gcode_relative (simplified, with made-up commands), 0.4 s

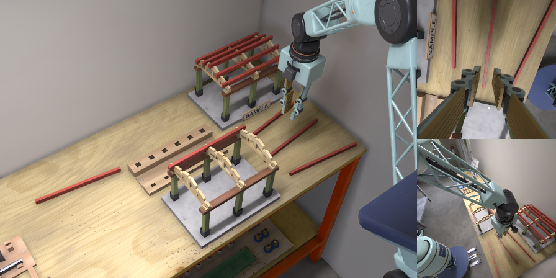R 718 -237 175, 0 2 -100, -99 -11 0, 26. Base. Camera -61 730 1379, 52 -41 -75, -60 -80 3

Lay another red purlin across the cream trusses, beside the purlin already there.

G91 G1 X-0.9 Y-9.6 Z-89.1 A0.1 B0.2 C0.5 S25.7
